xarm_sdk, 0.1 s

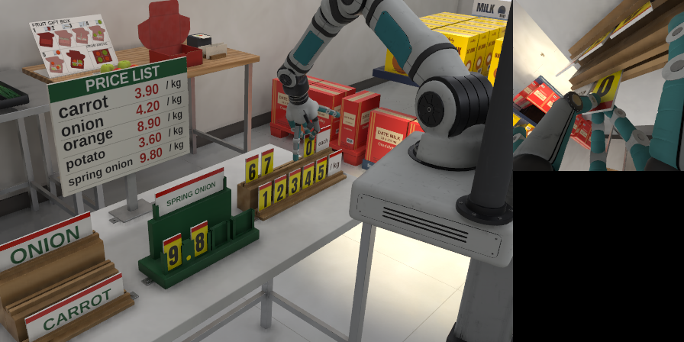R 590 -412 163, -5 -42 -91, 99 -16 2, 4, tips 0 -9 147, 109 -35 132, 7 8 148, -7 8 148, -110 -36 132. Base. Camera -180 1033 809, 50 -75 -43, -82 -57 2
arm.set_servo_cartesian([590.3, -412.2, 163.1, 178.6, 24.9, 80.1])
arm.set_gripper_position(19)
arm.move_thumb(0.0, -9.1, 146.9)
arm.move_index(108.8, -35.1, 132.4)
arm.move_middle(6.6, 7.8, 148.0)
arm.move_ring(-6.6, 7.6, 147.6)
arm.move_little(-110.1, -35.8, 131.5)
base.move(0.0, 0.0, 0.0)

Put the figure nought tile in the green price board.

arm.set_servo_cartesian([590.3, -410.4, 162.2, 178.6, 24.9, 80.1])
arm.set_gripper_position(0)
arm.move_thumb(0.0, -6.4, 145.5)
arm.move_index(106.7, -34.6, 134.1)
arm.move_middle(3.8, 5.2, 145.6)
arm.move_ring(-3.8, 4.9, 145.6)
arm.move_little(-106.1, -34.8, 135.6)
